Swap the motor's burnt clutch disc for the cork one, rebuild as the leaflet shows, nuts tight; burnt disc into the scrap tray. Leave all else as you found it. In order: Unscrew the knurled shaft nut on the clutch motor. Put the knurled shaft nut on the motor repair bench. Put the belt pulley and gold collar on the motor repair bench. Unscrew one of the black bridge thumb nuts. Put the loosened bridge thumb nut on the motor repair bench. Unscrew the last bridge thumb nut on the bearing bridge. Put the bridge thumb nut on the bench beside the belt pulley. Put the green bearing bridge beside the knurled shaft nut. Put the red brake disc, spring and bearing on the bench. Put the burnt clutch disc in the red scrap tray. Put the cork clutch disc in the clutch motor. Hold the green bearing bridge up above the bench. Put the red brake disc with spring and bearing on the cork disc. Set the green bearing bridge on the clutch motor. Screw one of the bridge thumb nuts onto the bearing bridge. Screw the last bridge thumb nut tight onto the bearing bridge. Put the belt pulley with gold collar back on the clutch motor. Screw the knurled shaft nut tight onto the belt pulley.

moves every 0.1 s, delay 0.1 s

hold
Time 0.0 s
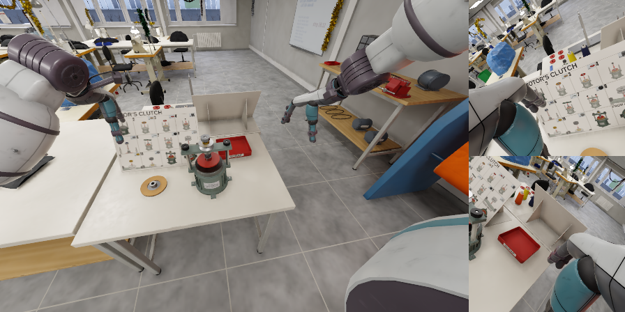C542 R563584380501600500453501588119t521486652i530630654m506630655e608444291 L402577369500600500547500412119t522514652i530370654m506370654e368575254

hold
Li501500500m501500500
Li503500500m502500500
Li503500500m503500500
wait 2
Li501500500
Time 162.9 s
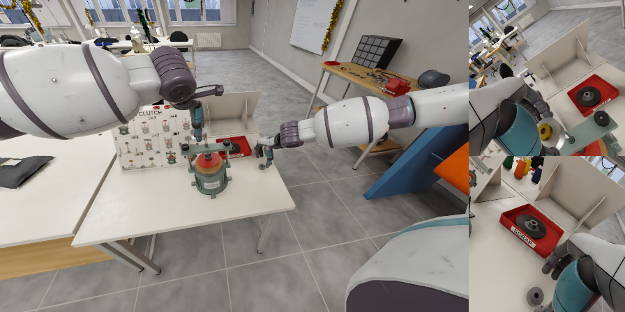C542 R539643395501600499463501593058t521519653i534597654m509598655e639531327 L469582372500600500517500401049t521477653i534408654m509408654e380529277

hold
R500500500
hold
hold
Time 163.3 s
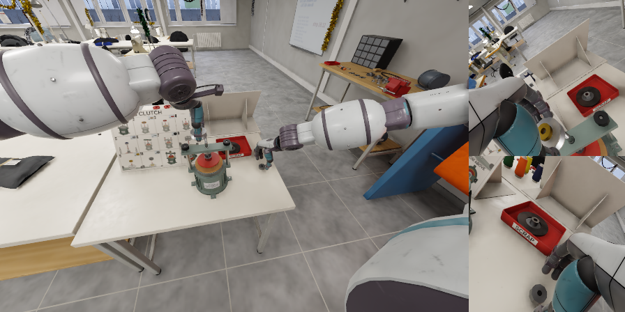C542 R539644395500600499463501593058t521519653i534597654m509598655e639531328 L469582372500600501517501401049t521477653i534408654m509408654e380529277

hold
hold
R499500500 L500500500
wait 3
R500506501t500505500i500497500m500496500 L505501502
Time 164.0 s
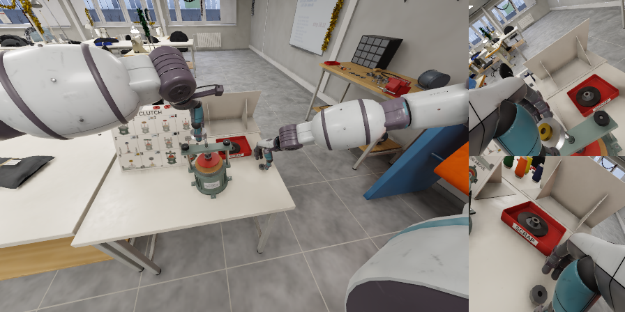C542 R538644395500600499463501593058t521519653i534597654m509598655e639531328 L469582372500600501517500401049t521477653i534408654m509408654e380529277

R500512502501499501500t500509500i500493500m500493500 L511503503
R501516502t500512500i500490500m500490500 L513504503
R501516501t500511500i500489500m500489500 L511503503e508498507
R500512500t500510500i500489500m500489500 L506501502
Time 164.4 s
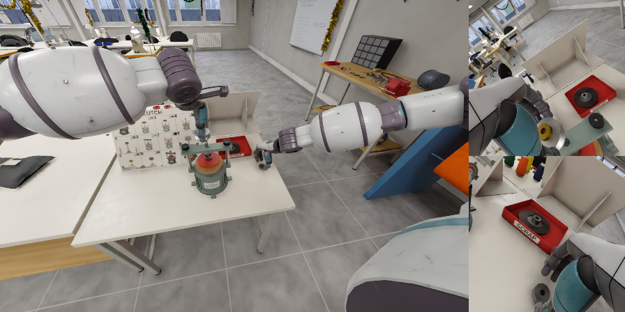C542 R539649396499600500463500593040t521529653i534589654m509589655e637532330 L473583373500600500517500401049t521477653i534408654m509408654e383530280

R499508500t500498500i499500500m500499500
R500504500t500503499i499500500m500499499
Rt501512496i499497498m500496497
Rt502522494i499489497m500489496
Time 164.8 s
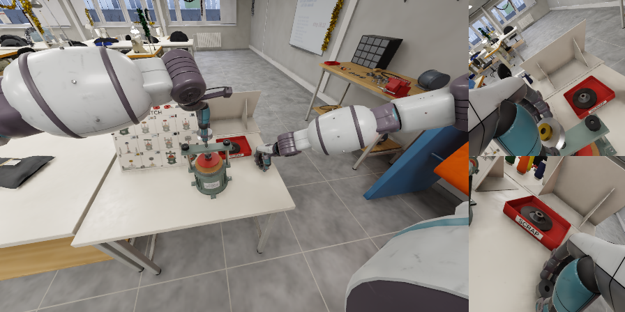C542 R539652396499600500462500593031t521533653i533584654m509584654e636533331 L474584374500600501517501401049t521477653i534408654m509408654e383530280

R500500500t501516496i500491498m500491497
Rt501513497
Rt501514497
Rm499491498
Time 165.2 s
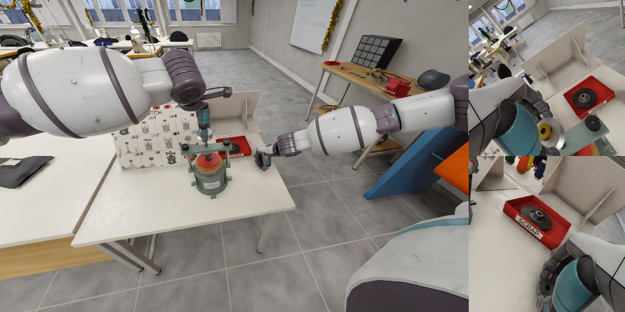C542 R538652396499600500462500593026t522536652i534582654m509583654e636533331 L474584374500600501517501401049t521477653i534408654m509408654e383530280

Rt501516496
Rt501517495i498492498m500490497
Rt501518495 Lt501477496m500512497
Rm500489496
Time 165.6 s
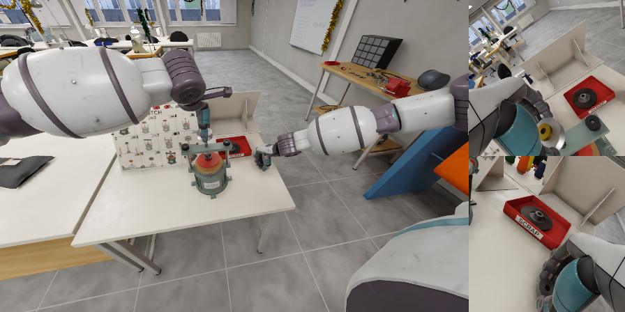C542 R538652396499600500462499593025t522536652i534581654m509582654e636533331 L474584374500600501517501401049t521477653i534409654m509408654e383530280

Rt501519495i499491498
L500500500
Rt502520494 L500502500
L500504500t502476495
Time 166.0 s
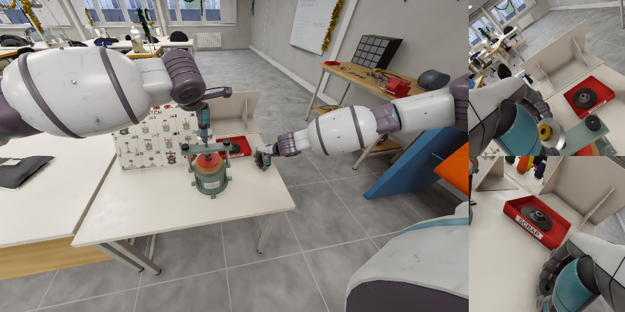C542 R538652396499600500462499593025t522536653i534581654m509582654e636533331 L474584374500600501517501401049t521478653i534409654m509408654e383530280

Rt502521494i498491498m500488496 L500505500
L500505500
L500505499
L500505499
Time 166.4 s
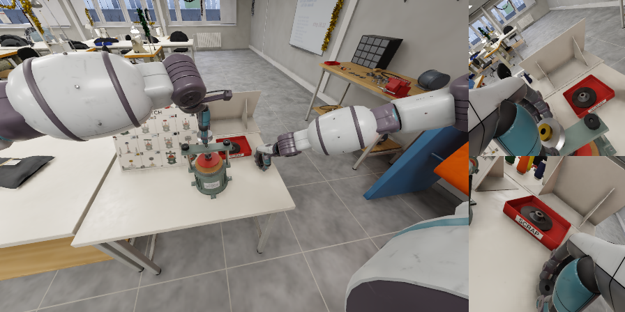C542 R538652396499600500462499593025t522536653i533581654m509582654e636533331 L474586374500600500517500401049t521478653i534409654m509408654e383531280

L500505500
L500505500
L500505500
L500505500
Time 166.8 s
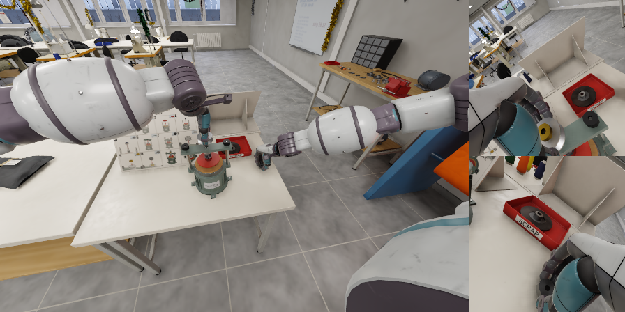C542 R538652396499600500462499593025t522536653i533581654m509582654e636533331 L474588374500600501517501401049t521478653i534409654m509408654e383533280

L500505500
L500505500
L500505500
L500505500
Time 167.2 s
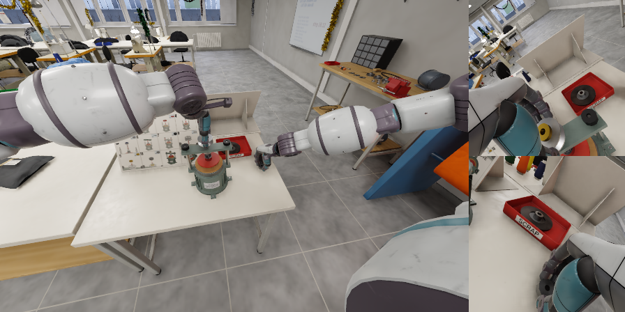C542 R538652396499600500462499593025t522536653i533581654m509582654e636533331 L474591374500600500517500401049t521478653i534409654m509408654e383534280

L500505500e500500500
L500505500e500499500
L500505500
L500505499t503476495
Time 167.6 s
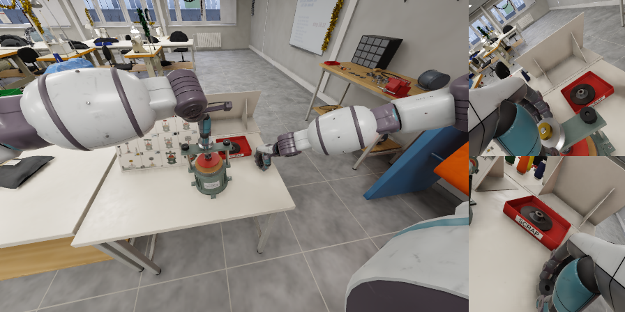C542 R538652396499600500462499593025t522536653i533581654m509582654e636533331 L474593374500600501517501401049t521478653i534409654m509408654e383535280

L500505499
L500505499
L500506500
L500506500
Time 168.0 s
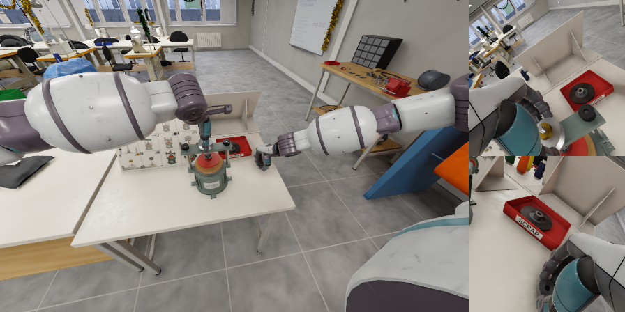C542 R538652396499600500462499593025t522536653i533581654m509582654e636533331 L474595374500600501517501401049t522478653i534409654m509408654e383536280

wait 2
Lt501488498i499506499m500506498
Lt500501500i500501500m500501500
L500501499i500499500m500499500
R500499500
